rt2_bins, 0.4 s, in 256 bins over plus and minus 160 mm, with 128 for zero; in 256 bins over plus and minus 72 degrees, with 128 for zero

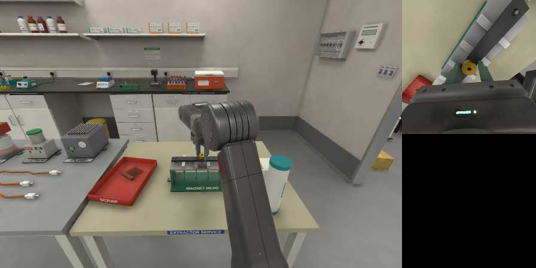R 445 497 151, 0 0 -100, -12 -99 0, 43. Camera -98 61 625, 69 56 -46, 63 -77 0

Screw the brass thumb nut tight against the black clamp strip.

0 127 128 128 128 128 128 239
